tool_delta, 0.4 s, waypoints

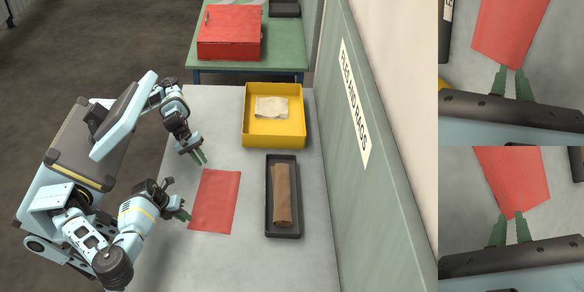R -152 1226 1021, 58 81 10, 80 -54 -26, 17. L -102 1229 1324, 51 81 -28, -85 53 0, 17. Base. Camera 1276, -2 65 76, 100 3 0

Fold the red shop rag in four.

R505510474516493502507 L507488475482497507507
